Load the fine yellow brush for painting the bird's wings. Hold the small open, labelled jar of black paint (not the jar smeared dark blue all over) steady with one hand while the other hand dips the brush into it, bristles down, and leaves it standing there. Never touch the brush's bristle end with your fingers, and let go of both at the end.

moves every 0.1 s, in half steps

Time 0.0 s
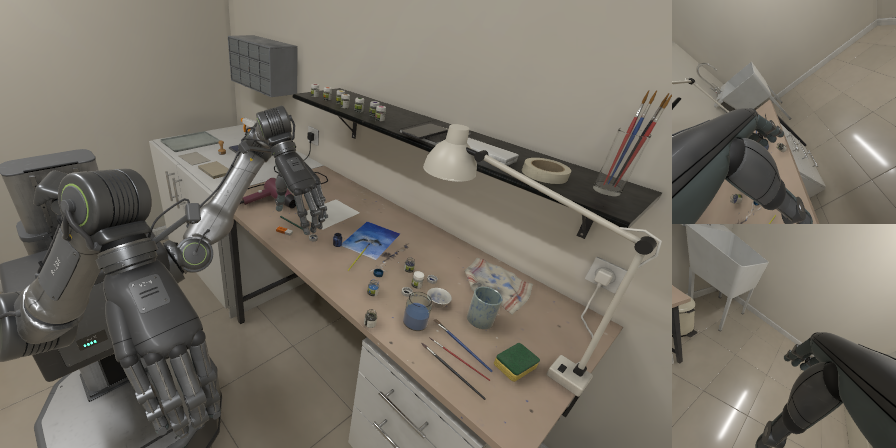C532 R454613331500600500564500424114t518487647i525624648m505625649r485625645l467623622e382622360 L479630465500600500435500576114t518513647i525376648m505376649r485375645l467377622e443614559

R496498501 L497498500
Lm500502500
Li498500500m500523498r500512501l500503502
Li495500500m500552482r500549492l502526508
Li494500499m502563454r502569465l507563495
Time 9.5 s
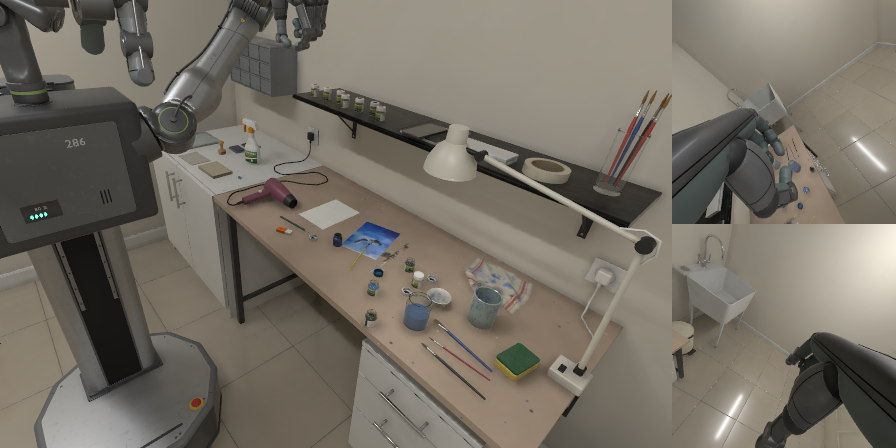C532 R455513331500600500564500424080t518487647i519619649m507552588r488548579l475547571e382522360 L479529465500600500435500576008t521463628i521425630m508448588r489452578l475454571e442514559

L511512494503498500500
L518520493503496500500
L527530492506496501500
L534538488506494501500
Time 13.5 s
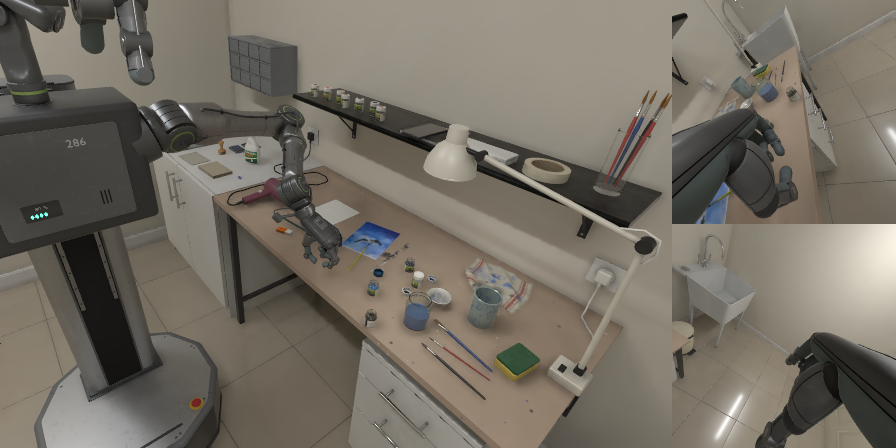C532 R455512331500600500564500424080t518487647i519619649m507552588r488548579l475547571e382522360 L498682482499600502412498548008t521463628i521425630m508448588r489452578l475454571e461603576

L483514514
L486508511497496500500
L491504507499498498500
L493500503
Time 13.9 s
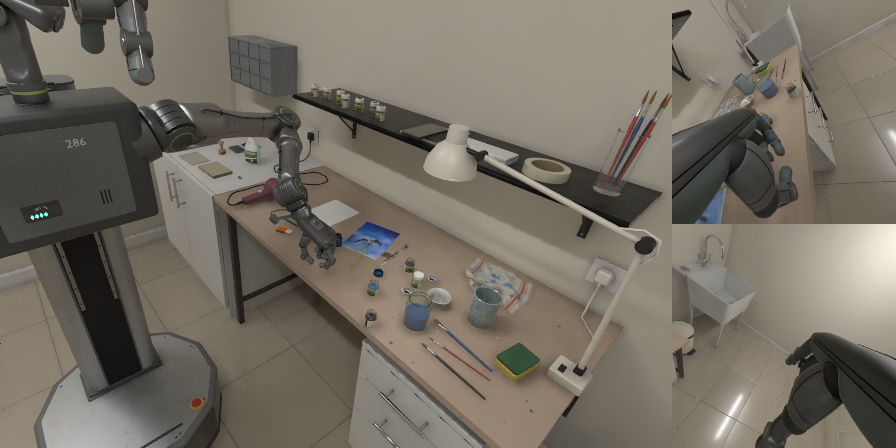C532 R455513331500600500564500424080t518487647i519619649m507552588r488548579l475547571e382522360 L495684484500600500411500546008t521463628i521425630m508448588r489452578l475454571e458605578

hold
hold
hold
hold
L513498513
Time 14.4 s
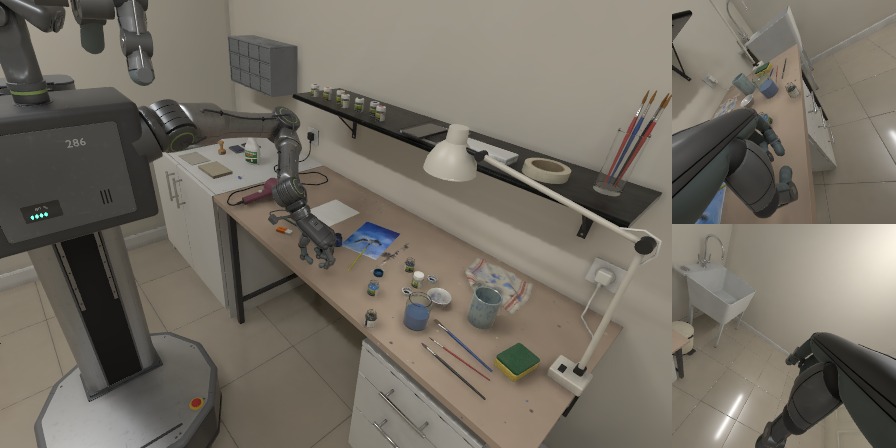C532 R455513331500600500564500424080t518487647i519619649m507552588r488548579l475547571e382522360 L495684484500600500411500546008t521463628i521425630m508448588r489452578l475454571e457605578

L530498527
L553500547
L571502563
L584502576
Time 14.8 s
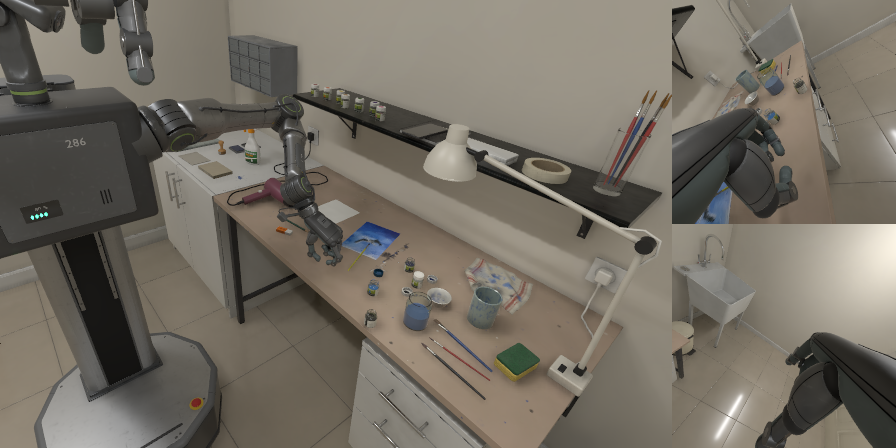C532 R455512331500600500564500424080t518487647i519619649m507552588r488548579l475547571e382522360 L501685489500600500411500546008t521463628i521425630m508448588r489452578l475454571e461592578

L592502583
L594504586
L594508586
L589518582
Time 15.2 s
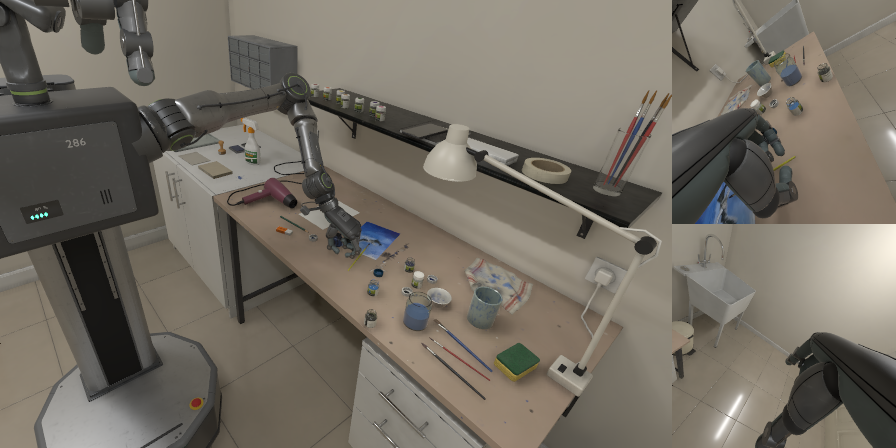C532 R455513331500600500564500424080t518487647i519619649m507552588r488548579l475547571e382522360 L518687503499600500411500546008t521463628i521425630m508448588r489452578l475454571e466576574

L582526577
L563532560
L544534542
L522524521
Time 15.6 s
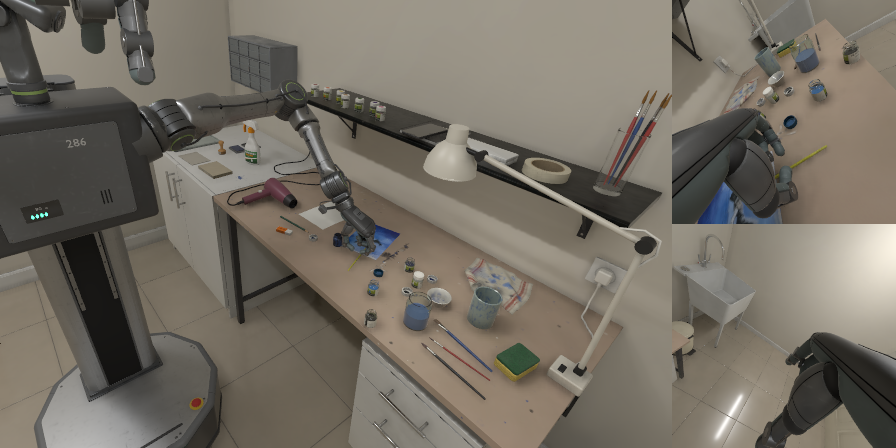C532 R455512331500600500564500424080t518487647i519619649m507552588r488548579l475547571e382522360 L529691513499600500411499546008t521463628i521425630m508448588r489452578l475454571e463584577

L507514509
hold
hold
hold
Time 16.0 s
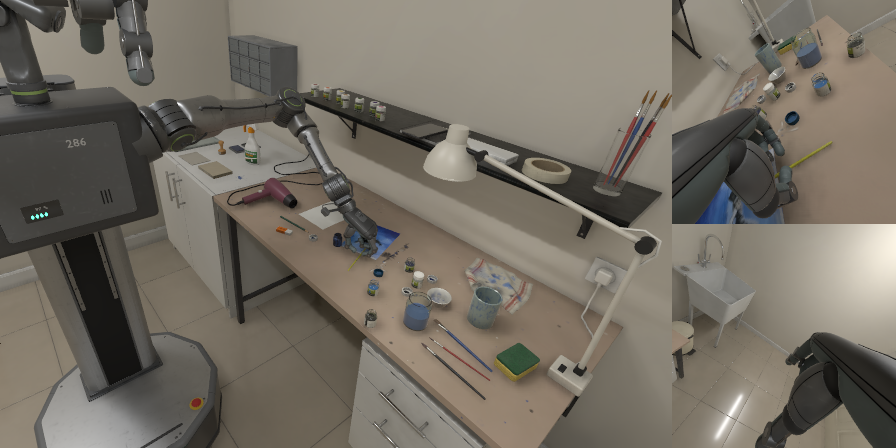C532 R455513331500600500564500424080t518487647i519619649m507552588r488548579l475547571e382522360 L531694515500600500411500546008t521463628i521425630m508448588r489452578l475454571e461589578

hold
hold
L497500500
L498504501
L500508500
